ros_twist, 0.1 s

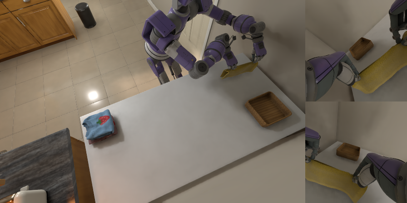R 462 113 944, 24 21 -95, 83 -55 9, 0, tips 14 40 123, 16 56 125, 6 45 63, -10 43 56. L 554 257 946, 13 3 -99, -83 55 -9, 0, tips 16 -40 123, 16 -56 124, 7 -45 62, -10 -43 56. Base. Camera 565 -756 1833, -37 30 -88, 75 66 -9

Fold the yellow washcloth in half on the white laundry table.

right_twist: {linear: {x: 0.000, y: 0.000, z: 0.000}, angular: {x: 0.00, y: 0.00, z: 0.00}}
right_gripper: {position: 0.000}
right_thumb: {thumb_x: 0.000, thumb_y: 0.000, thumb_z: 0.000}
right_index: {index_x: 0.000, index_y: 0.000, index_z: 0.000}
right_middle: {middle_x: 0.000, middle_y: 0.000, middle_z: 0.000}
right_ring: {ring_x: 0.000, ring_y: 0.000, ring_z: 0.000}
left_twist: {linear: {x: 0.000, y: 0.000, z: 0.000}, angular: {x: 0.00, y: 0.00, z: 0.00}}
left_gripper: {position: 0.000}
left_thumb: {thumb_x: 0.000, thumb_y: 0.000, thumb_z: 0.000}
left_index: {index_x: 0.000, index_y: 0.000, index_z: 0.000}
left_middle: {middle_x: 0.000, middle_y: 0.000, middle_z: 0.000}
left_ring: {ring_x: 0.000, ring_y: 0.000, ring_z: 0.000}
cmd_vel: {linear: {x: 0.000, y: 0.000}, angular: {z: 0.00}}
